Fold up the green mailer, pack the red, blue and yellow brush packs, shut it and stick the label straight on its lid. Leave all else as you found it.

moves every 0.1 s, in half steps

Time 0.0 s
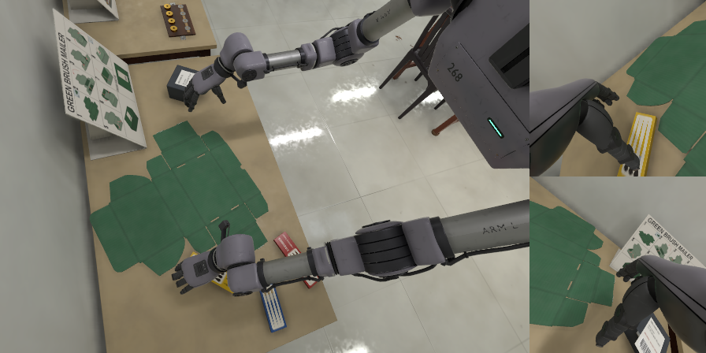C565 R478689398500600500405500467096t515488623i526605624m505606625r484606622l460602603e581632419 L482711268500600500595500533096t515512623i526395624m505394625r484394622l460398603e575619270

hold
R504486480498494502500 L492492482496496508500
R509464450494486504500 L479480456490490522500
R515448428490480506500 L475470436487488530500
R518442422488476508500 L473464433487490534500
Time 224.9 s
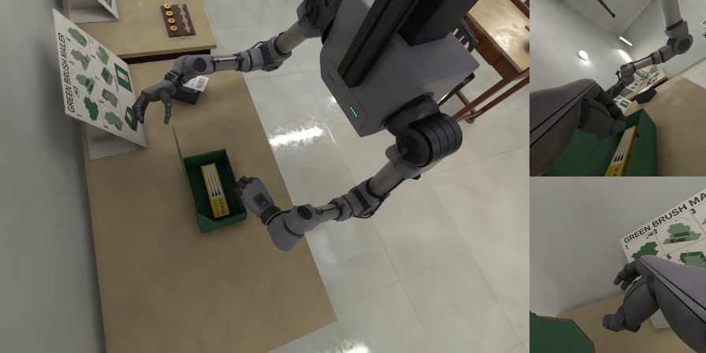C565 R437690378506532405402484488058t515510624i524583625m505583625r486584621l464584609e533688459 L513700330460575553546566440000t515459624i521449625m505450625r489449622l471448609e612697322

R492506494 L436526495
L438526499
R500500502500500500500 L444528505
L456532511
L468538519
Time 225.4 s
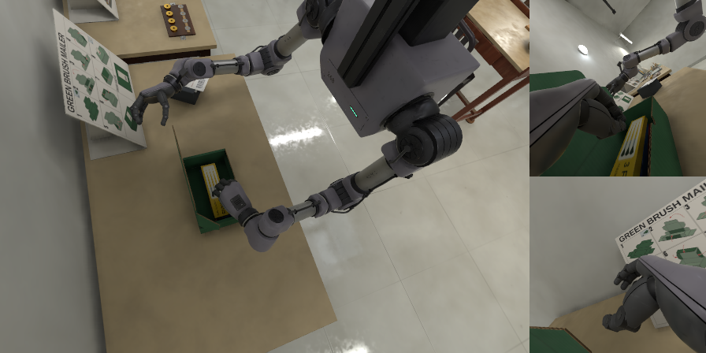C565 R436691377505531405401486491058t515510624i524583625m505583625r486584621l464584609e533688457 L498708331460575553546566440000t515459624i521449625m505450625r489449622l471448609e596696327

R500500500 L474540525
L478536524
L486522514
L494508504
hold
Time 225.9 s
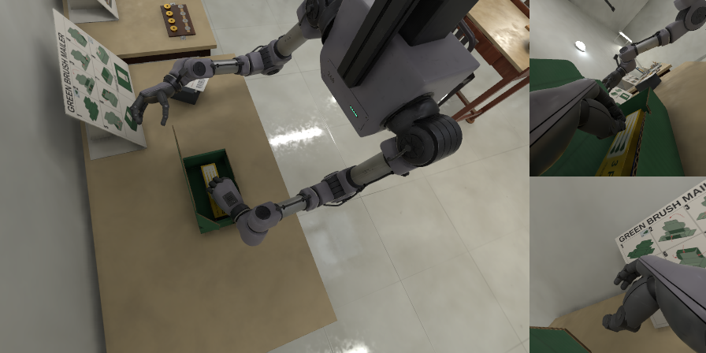C565 R436691377505531405401486491058t515510624i524583625m505583625r486584621l464584609e533688457 L493715336460575552546566440000t515459624i521449625m505450625r489449622l471448609e592696332

Lt500497498i500503499
hold
Lt500497499
R500500502 Lt501496499
R498500502
hold
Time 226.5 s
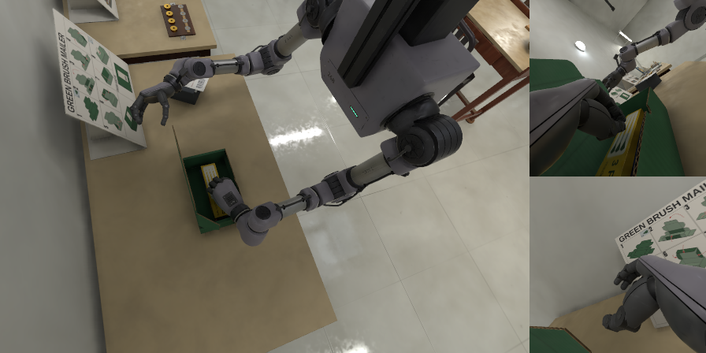C565 R436691377505531405401486491058t515510624i524583625m505583625r486584621l464584609e533688457 L493715335460575552546566440000t515459624i521449625m505450625r489449622l471448609e592696332

hold
hold
L498510498
L494528494
L492532494498498500500
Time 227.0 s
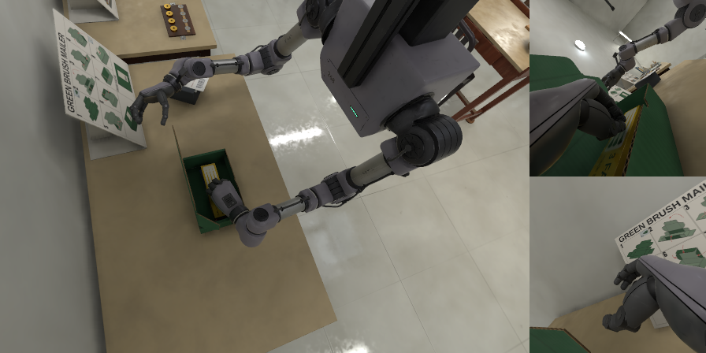C565 R436691377505531405401486491058t515510624i524583625m505583625r486584621l464584609e533688457 L493719335460575552546566440000t515459624i521449625m505450625r489449622l471448609e592696331

L496526496
L500518500t501492498i499507498m500502499
Lt502482492i499514494m500506497
Lt504473484i498522489m500510494
hold
